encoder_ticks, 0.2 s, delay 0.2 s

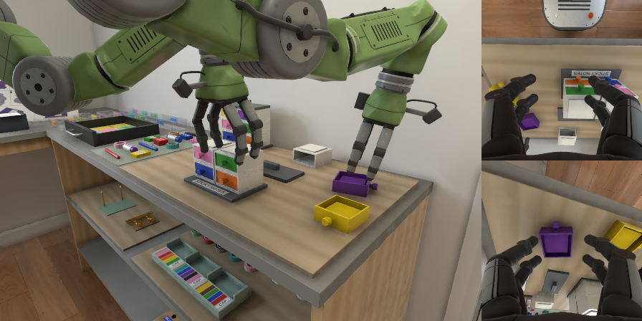R joints 10 20 39 41 60 -133 -156, 583 -245 74, -6 20 -98, -95 -30 0, 72, tips 18 -44 147, 18 43 147, -18 43 147, -18 -43 147. L joints -49 -12 51 83 100 165 60, 354 -86 125, 9 0 -100, 2 100 0, 81, tips 18 49 146, 18 -48 147, -18 -48 147, -18 48 147. Torso joints 712. Base. Camera 9 -479 275, 66 69 -32, 72 -70 -2
2167,2272,2497,2513,2731,531,271,72,18,-44,147,18,43,147,-18,43,147,-18,-43,147,1496,1910,2629,2992,3188,3927,2730,81,18,49,146,18,-48,147,-18,-48,147,-18,48,147,712,0,0,2048

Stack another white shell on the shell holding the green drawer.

2155,2291,2452,2526,2711,562,260,72,18,-44,147,18,44,147,-18,44,147,-18,-44,147,1595,2039,2594,2871,3334,3757,2772,83,18,49,146,18,-49,147,-18,-49,147,-18,49,147,715,0,0,2048
